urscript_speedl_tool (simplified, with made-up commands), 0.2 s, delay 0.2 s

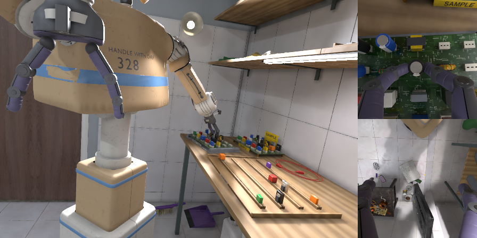R -160 65 335, 0 100 0, 98 0 18, 126, tips 0 -74 146, 0 74 147. L 274 339 1360, 47 85 21, 39 1 -92, 18, tips 0 16 145, 0 -19 146. Base. Camera 1204, 2 19 98, 99 -11 0

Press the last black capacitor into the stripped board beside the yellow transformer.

right: speedl(in_tool([0.001, 0.002, 0.000, 0.00, 0.00, 0.00]), a=5)
right: rq_move(0)
right: set_thumb([0.000, 0.000, 0.000])
right: set_index([0.000, 0.000, 0.000])
left: speedl(in_tool([0.003, 0.000, -0.006, 0.00, 0.00, 0.00]), a=5)
left: rq_move(247)
left: set_thumb([0.000, 0.000, 0.000])
left: set_index([0.000, 0.000, 0.000])
set_base([0.000, 0.000, 0.00])
